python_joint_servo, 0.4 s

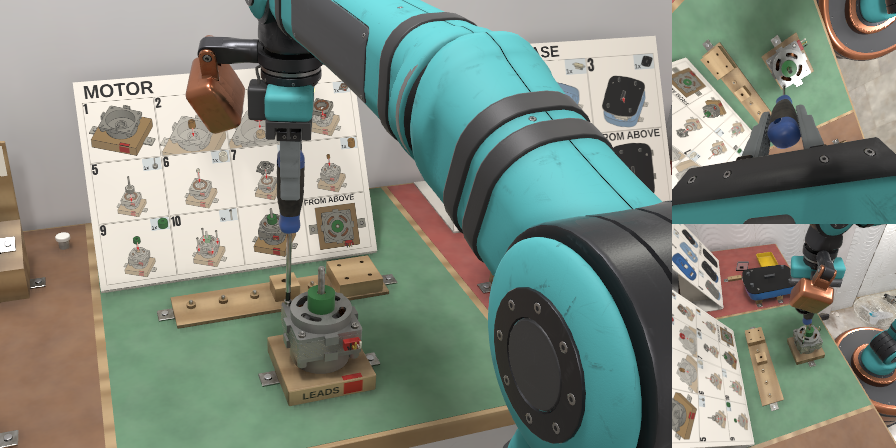R joints 9 -10 99 0 90 -70, 553 -75 256, 1 0 -100, -87 49 -1, 33. Camera -180 280 655, 76 -43 -49, -48 -88 2
arm.servo_j([0.153, -0.168, 1.734, 0.002, 1.562, -1.217])
arm.gripper.move(0.033)

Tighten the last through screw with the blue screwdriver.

arm.servo_j([0.141, -0.168, 1.738, -0.004, 1.571, -0.178])
arm.gripper.move(0.001)
